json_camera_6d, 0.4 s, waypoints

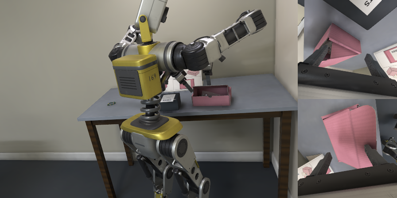R 351 -120 1313, 27 77 58, -29 64 -71, 88. L 242 -75 1399, 66 63 41, -16 -42 89, 100. Base. Camera 571, -17 -92 -35
{"right": {"position": [0.351, -0.120, 1.313], "rotation": [0.920, -0.026, -0.391, -0.285, 0.640, -0.713], "gripper": 0.088}, "left": {"position": [0.242, -0.075, 1.399], "rotation": [-0.738, 0.652, 0.172, -0.160, -0.417, 0.895], "gripper": 0.100}, "base": [0.000, 0.000, 0.000]}

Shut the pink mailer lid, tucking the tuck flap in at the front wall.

{"right": {"position": [0.351, -0.110, 1.312], "rotation": [0.920, -0.027, -0.391, -0.277, 0.661, -0.697], "gripper": 0.088}, "left": {"position": [0.247, -0.076, 1.408], "rotation": [-0.795, 0.499, 0.346, 0.126, -0.421, 0.898], "gripper": 0.100}, "base": [0.000, 0.000, 0.000]}
